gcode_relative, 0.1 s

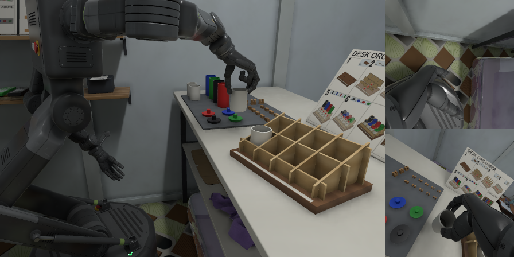R 426 -412 912, 12 11 -99, 89 -44 6, 48, tips 15 14 124, 24 76 125, 6 76 125, -10 43 56, -22 41 51. L 218 192 410, 46 -74 -48, -18 -61 77, 96, tips 15 12 123, 21 -106 124, 4 -106 125, -13 -107 122, -28 -104 102. Base. Camera -211 -1010 1091, 56 75 -34, 80 -60 -1

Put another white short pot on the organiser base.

T1 G91 G1 X-11.5 Y-26.7 Z3.5 A0.1 B0.1 C-3.1 S32.9
